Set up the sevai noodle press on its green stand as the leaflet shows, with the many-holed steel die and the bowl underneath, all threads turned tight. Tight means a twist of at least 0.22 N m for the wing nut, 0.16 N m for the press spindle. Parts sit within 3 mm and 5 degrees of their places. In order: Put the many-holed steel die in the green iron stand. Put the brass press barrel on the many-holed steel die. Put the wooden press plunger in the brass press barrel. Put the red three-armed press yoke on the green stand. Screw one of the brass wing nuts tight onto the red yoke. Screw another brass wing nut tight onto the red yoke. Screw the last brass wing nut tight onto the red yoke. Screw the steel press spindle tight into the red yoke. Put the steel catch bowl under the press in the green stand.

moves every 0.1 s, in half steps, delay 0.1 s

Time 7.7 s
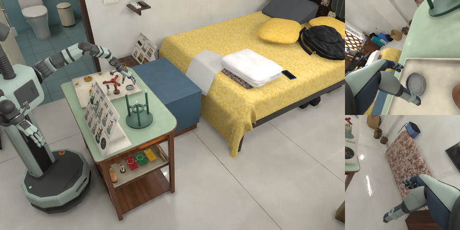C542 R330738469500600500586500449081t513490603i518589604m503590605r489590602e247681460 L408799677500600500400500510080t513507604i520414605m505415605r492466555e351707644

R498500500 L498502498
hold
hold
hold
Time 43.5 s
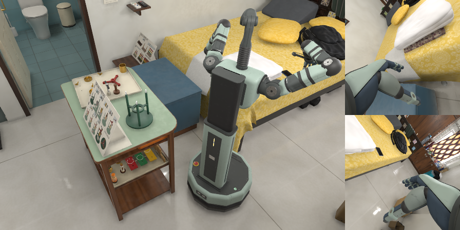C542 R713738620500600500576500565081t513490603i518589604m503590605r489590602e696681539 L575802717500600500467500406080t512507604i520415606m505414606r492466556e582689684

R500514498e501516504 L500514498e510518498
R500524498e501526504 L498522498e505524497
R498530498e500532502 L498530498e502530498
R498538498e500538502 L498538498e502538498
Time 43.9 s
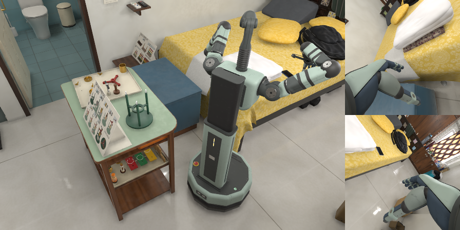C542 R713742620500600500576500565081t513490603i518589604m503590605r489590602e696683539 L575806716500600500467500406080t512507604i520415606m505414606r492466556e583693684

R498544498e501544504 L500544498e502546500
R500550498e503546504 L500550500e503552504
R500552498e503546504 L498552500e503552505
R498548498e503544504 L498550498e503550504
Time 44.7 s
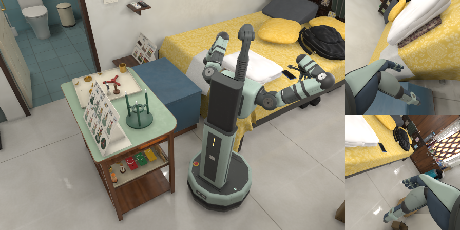C542 R713762620500600500576500565081t513490603i518589604m503590605r489590602e696702539 L575826716500600500467500406080t512507604i520415606m505414606r492466556e583712685

R498542498e500544502 L500542500e502544498
R498544498e501544504 L500546500e502546500
R500546498e503546504 L500546500e502548502
R500544498e503544504 L498544498e502546500
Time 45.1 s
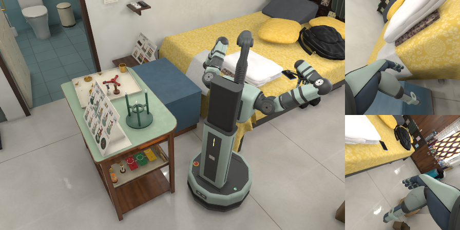C542 R713771620500600500576500565081t513490603i518589604m503590605r489590602e696711539 L575835717500600500467500406080t512507604i520415606m505414606r492466556e583721685

R500540498e500542502 L498540498e502542498
R498540498e500542502 L498542498e502544500
R498542498e501542504 L500542498e504544499
R498542498e501542504 L500542498e504542499
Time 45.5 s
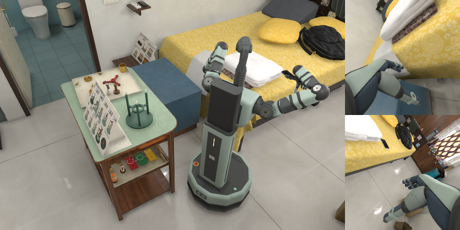C542 R713780620500600500576500565081t513490603i518589604m503590605r489590602e696720539 L575844716500600500467500406080t512507604i520415606m505414606r492466556e583730685

R500540500e500542502 L500538498e502540498
R500540498e500544502 L498542498e502542498
R500544498e500546502 L498544500e502546500
R498544498e500546502 L498546500e502546500
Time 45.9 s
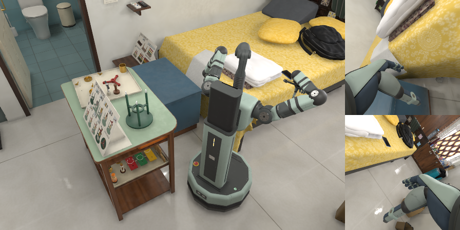C542 R713789620500600500576500565081t513490603i518589604m503590605r489590602e696729539 L575853716500600500467500406080t512507604i520415606m505414606r492466556e583739685

R498544498e501544504 L500544500e502544500
R498542498e501542504 L500542498e502542500
R500542498e500542502 L500540498e502542500
R500542498e500544502 L500542498e502544500
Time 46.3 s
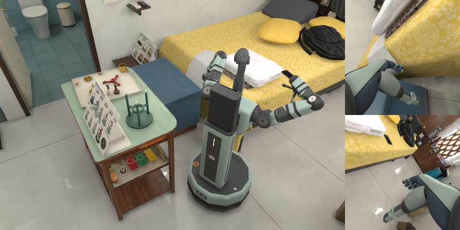C542 R713798620500600500576500565081t513490603i518589604m503590605r489590602e696738539 L575862716500600500467500406080t512507604i520415606m505414606r492466556e583749685

R500542498e500544502 L500544498e502544500
R498542500e501544504 L498542500e502544500
R498542500e501544504 L498542500e502542498
R498542498e500544502 L500542500e502544498
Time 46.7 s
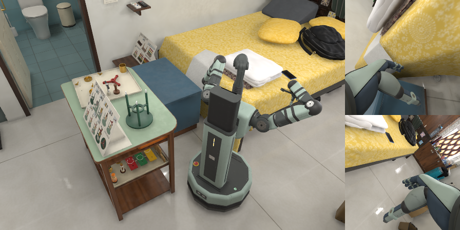C542 R713807620500600500576500565081t513490603i518589604m503590605r489590602e696748539 L575871717500600500467500406080t512507604i520415606m505414606r492466556e583758685

R500542498e500544502 L500542498e504544497
R500536498e498542500 L500536498e503538495
R500530498e498538500 L498530498e503532493
R498520498e498526502 L498522498e501522496
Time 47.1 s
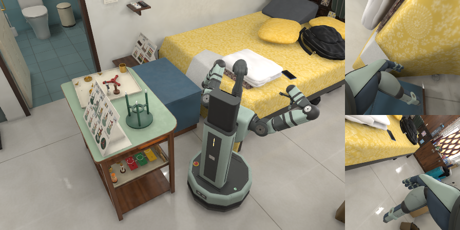C542 R713816620500600500576500565081t513490603i518589604m503590605r489590602e696757539 L575880717500600500467500406080t512507604i520415606m505414606r492466556e583766684

R498512498e500514502 L498512498e502514498
Le502506500
R500502498
hold
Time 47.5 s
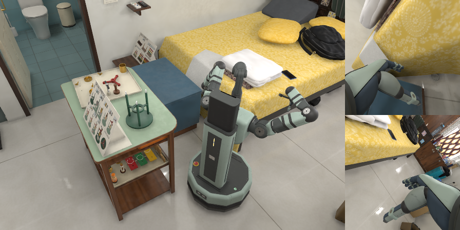C542 R713818620500600500576500565081t513490603i518589604m503590605r489590602e696761539 L575882716500600500467500406080t512507604i520415606m505414606r492466556e583770683

hold
L500502500
R500504498 L500506500
R500512498e502512502 L500512498e502512500
R500520500e501522504 L500520498e500520498
R498528500e500530502 L500528498e502528498
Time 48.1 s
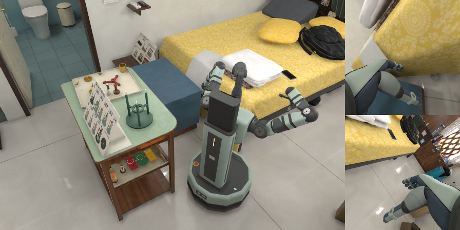C542 R713819620500600500576500565081t513490603i518589604m503590605r489590602e696761539 L575883716500600500467500406080t512507604i520415606m505414606r492466556e583771684

R498534498e500536502 L498534500e502536500
R498542498e500542502 L498542500e502542500
R500550498e502546502 L500548500e500550502
R500556500e505548503 L500556498e501554506
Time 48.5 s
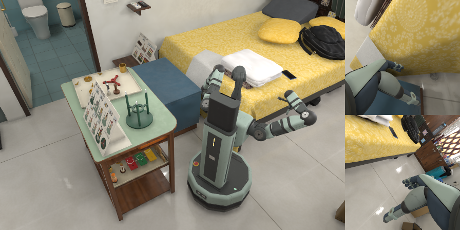C542 R713826620500600500576500565081t513490603i518589604m503590605r489590602e696769539 L575891716500600500467500406080t512507604i520415606m505414606r492466556e583778684

R500552498e505546503 L500552498e501552506
R498542498e500542502 L500544500e502544502
R498536498e498540502 L500538500e504540497
R500542500e500544502 L498542500e502544500
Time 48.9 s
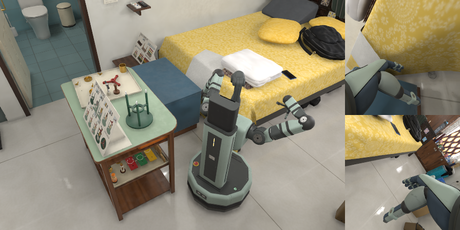C542 R713837620500600500576500565081t513490603i518589604m503590605r489590602e696778539 L575901716500600500467500406080t512507604i520415606m505414606r492466556e583789685

R500546500e502546502 L498546498e502546500
R500548498e502546502 L500546500e502546500
R498542498e500544502 L500542498e502542500
R498538498e500542502 L500538500e502540498
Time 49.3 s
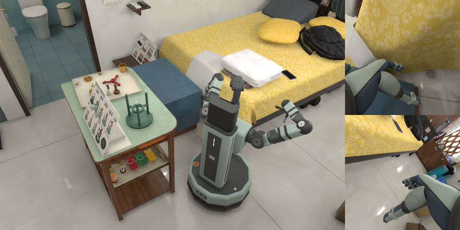C542 R713847620500600500576500565081t513490603i518589604m503590605r489590602e696788539 L575911716500600500467500406080t512507604i520415606m505414606r492466556e583798685

R500542500e500542502 L500542500e502542500
R500542498e500542502 L500542500e502544500
R500540498e500542502 L498542498e502542500
R498538498e500542502 L498540498e502540498
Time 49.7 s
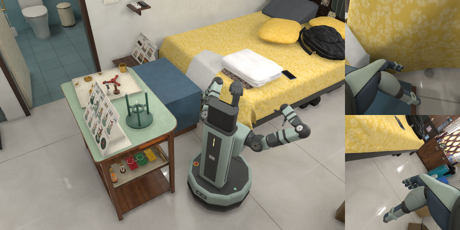C542 R713855620500600500576500565081t513490603i518589604m503590605r489590602e696797539 L575919716500600500467500406080t512507604i520415606m505414606r492466556e583807685

R500544500e500544502 L500542500e502544500
R500542500e500544502 L500542500e502544500
R500544498e500544502 L500544500e502544500
R498544498e500544502 L500546498e500546500
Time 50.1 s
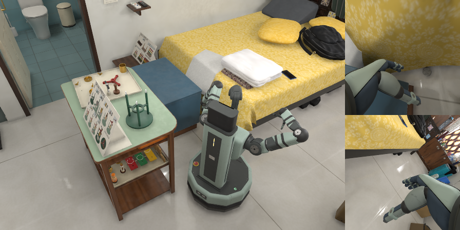C542 R713864620500600500576500565081t513490603i518589604m503590605r489590602e696806539 L575928716500600500467500406080t512507604i520415606m505414606r492466556e583816685

R498546498e500546502 L500546498e500546500
R498544500e500546502 L500544498e502546500
R500544500e500546502 L498542500e502544500
R500542500e500544502 L498542500e502544500
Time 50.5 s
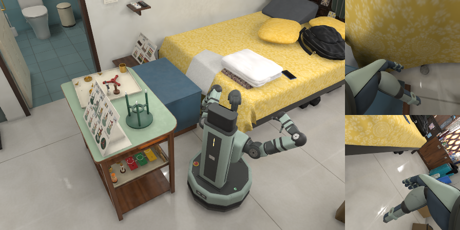C542 R713874620500600500576500565081t513490603i518589604m503590605r489590602e696815539 L575938716500600500467500406080t512507604i520415606m505414606r492466556e583825685

R500544498e500544502 L500544500e502544500
R500544498e500544502 L500544500e502544500
R500542498e500544502 L500544500e502544500
R500542500e500544502 L500542500e502544500
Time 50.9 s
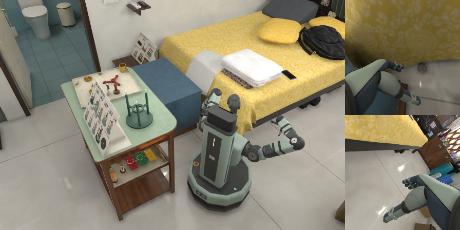C542 R713883620500600500576500565081t513490603i518589604m503590605r489590602e696824539 L575947716500600500467500406080t512507604i520415606m505414606r492466556e583834685

R498542500e500544502 L500542500e502544500
R498544500e500544502 L500542500e502544500
R500540498e500544502 L500540498e502540498
R500532498e498542500 L500532498e501534494
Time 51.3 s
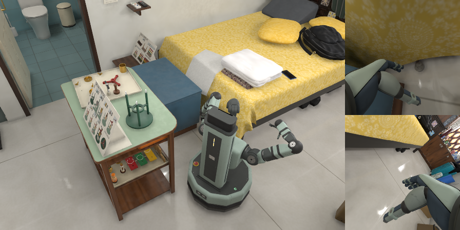C542 R713892620500600500576500565081t513490603i518589604m503590605r489590602e696833539 L575956716500600500467500406080t512507604i520415606m505414606r492466556e583844685

R500522498e498534500 L498524500e501526494
R500514500e498520502 L498516500e501518496
R500508500 Le500510500
hold
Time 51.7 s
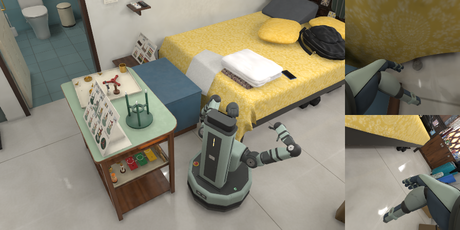C542 R713897620500600500576500565081t513490603i518589604m503590605r489590602e696840539 L575962716500600500467500406080t512507604i520415606m505414606r492466556e583849683

hold
L500502500
hold
hold
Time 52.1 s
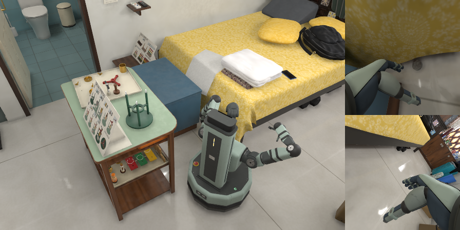C542 R713898620500600500576500565081t513490603i518589604m503590605r489590602e696841539 L575962716500600500467500406080t512507604i520415606m505414606r492466556e583850683

L504516509
L511540522
L517562533
L521574541500500502500
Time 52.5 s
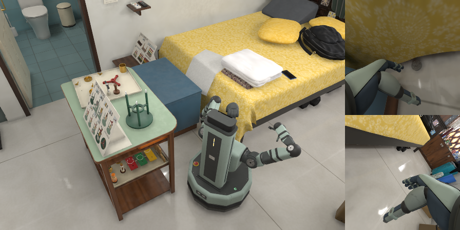C542 R713898620500600500576500565081t513490603i518589604m503590605r489590602e696841539 L577967719500600500467500406080t512507604i520415606m505414606r492466556e584853685

L522580547
L522580547500500500500
L521576545
L521572541500500500500
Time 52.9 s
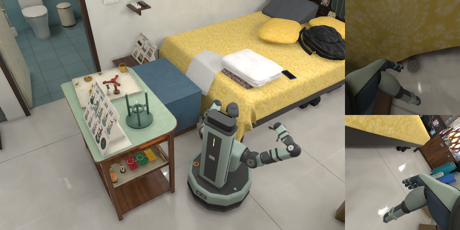C542 R713898620500600500576500565081t513490603i518589604m503590605r489590602e696841539 L581984729500600500467500406080t512507604i520415606m505414606r492466556e587869691

L517560535
L513544526
L507524515
L503510505
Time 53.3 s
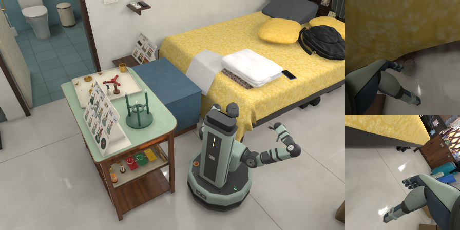C542 R713898620500600500576500565081t513490603i518589604m503590605r489590602e696841539 L584995736500600500467500406080t512507604i520415606m505414606r492466556e588881693

hold
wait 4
L500498502
L502498502
hold
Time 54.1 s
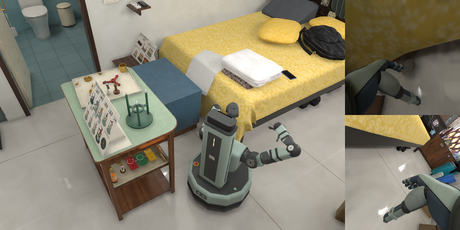C542 R713898620500600500576500565081t513490603i518589604m503590605r489590602e696841539 L585996736500600500467500406080t512507604i520415606m505414606r492466556e588883693

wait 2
L500500500
L500504500
L500508500
L500512500
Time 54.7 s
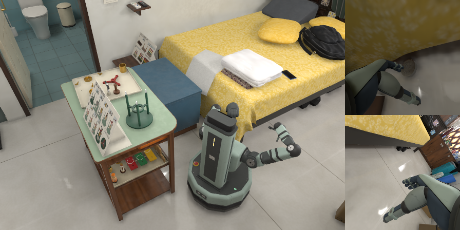C542 R713898620500600500576500565081t513490603i518589604m503590605r489590602e696841539 L585996736500600500467500406080t512507604i520415606m505414606r492466556e588883693

L500512500
L500512500
L500510500
L500510500
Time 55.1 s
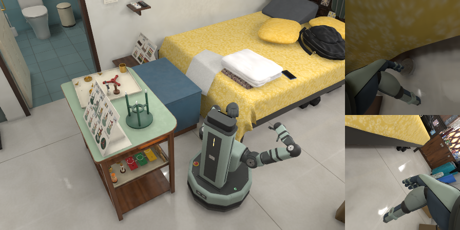C542 R713898620500600500576500565081t513490603i518589604m503590605r489590602e696841539 L585999736500600500467500406080t512507604i520415606m505414606r492466556e588885694

L500508500
L500506500
L500506500
L500506500
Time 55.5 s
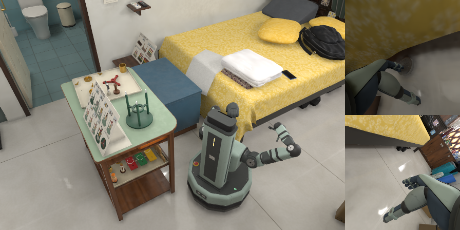C542 R713898620500600500576500565081t513490603i518589604m503590605r489590602e696841539 L585999736500600500467500406080t512507604i520415606m505414606r492466556e587887694

L500506500
L500506500
L500506500
L500498500
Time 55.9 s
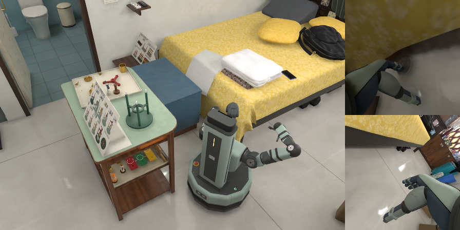C542 R713898620500600500576500565081t513490603i518589604m503590605r489590602e696841539 L585999737500600500467500406080t512507604i520415606m505414605r492466556e587889694

L500498498
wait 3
Lm500501500
hold
L500500500
L500502500
L500504500
L498506498
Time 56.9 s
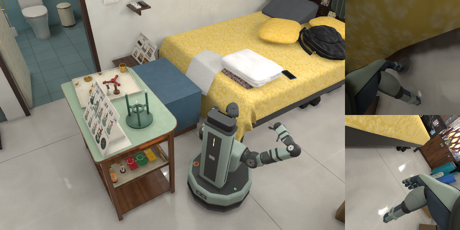C542 R713898620500600500576500565081t513490603i518589604m503590605r489590602e696841539 L585999736500600500467500406080t512507604i520415606m505414605r492466556e587889694

L494504491
L486504482
L481504477
L481504475
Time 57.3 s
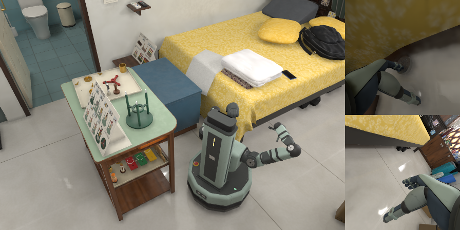C542 R713898620500600500576500565081t513490603i518589604m503590605r489590602e696841539 L584999735500600501467501406081t512507604i520415606m506412605r492466556e587889694

L481504475m499504500
L480504473
L481500475
L483500477m500499500
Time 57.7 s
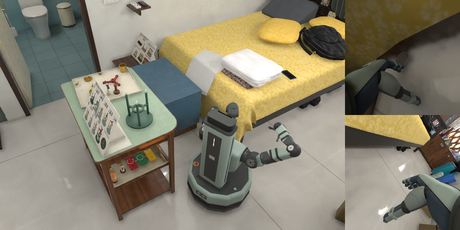C542 R713898620500600500576500565081t513490603i518589604m503590605r489590602e696841539 L580999730500600500467500406080t512507604i520414605m505415605r492466556e586889694

L482502479
L481504477
L481502477
L483502479
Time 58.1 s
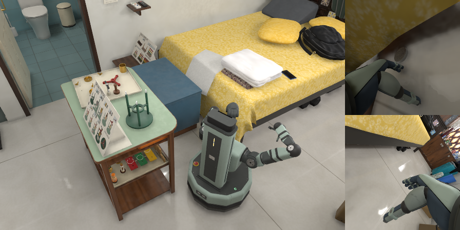C542 R713898620500600500576500565081t513490603i518589604m503590605r489590602e696841539 L576999725500600500467500406080t512507604i520415606m505414605r492466556e585890694

L491502486
L497502495
hold
hold
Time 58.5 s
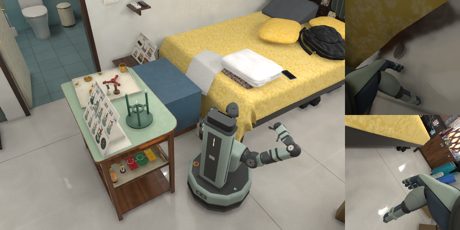C542 R713898620500600500576500565081t513490603i518589604m503590605r489590602e696841539 L574999722500600500467500406080t512507604i520415606m505414605r492466556e585891695

L503476504500498498500
L506458511501494494500
L514458528500484488500
L521476541498474480500
